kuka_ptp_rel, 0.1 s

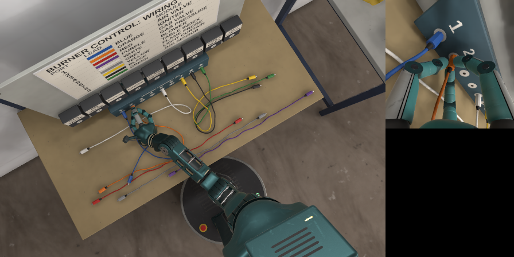R joints -18 3 83 33 -37 39, 587 154 42, 94 -2 -33, 15 -87 47, 11, tips 0 -12 152, 14 8 153, -11 6 152. Torso joints 727. Base. Camera 269 63 1281, 11 -6 -99, -51 -86 0

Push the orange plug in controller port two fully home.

PTP_REL {A1 -0.12, A2 -0.34, A3 0.19, A4 -0.03, A5 0.19, A6 0.05}
GRIP(26.3)
SET_thumb({thumb_x 0.0, thumb_y -1.4, thumb_z 0.7})
SET_middle({middle_x -0.8, middle_y 1.5, middle_z 0.9})
